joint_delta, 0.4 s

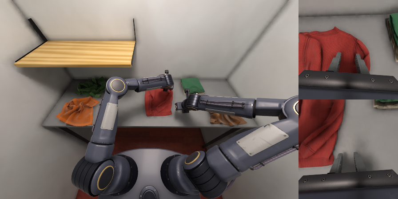R joints 50 33 59 127 -90 42 64, 445 -223 858, 43 4 -90, 9 -100 0, 29. L joints -15 74 40 63 -90 57 66, 641 -134 866, 56 -9 -83, -16 -99 0, 36. Torso joints 462. Base. Head 0 52. Camera 48 -2 1468, 61 0 -79, 0 -100 0

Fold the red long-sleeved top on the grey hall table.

R430531480512448533593500 L455550492411500492475500 B500500500 E501499
